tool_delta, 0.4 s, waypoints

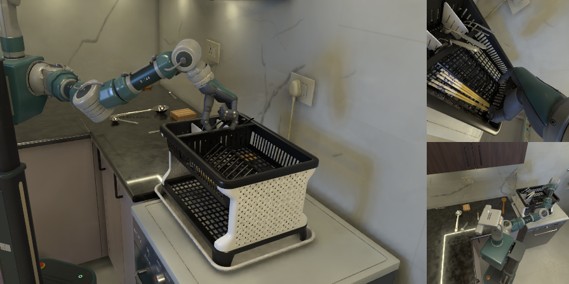R 38 422 1039, 8 94 -34, 87 11 49, 41, tips 15 8 117, 14 86 119, 7 44 74, -9 40 65, -21 39 59. Base. Camera 761, 2 41 91, 100 -4 0

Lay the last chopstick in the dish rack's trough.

R502501499501500501499t499500500i500500500m499500500r500500499l500500500 B500500499
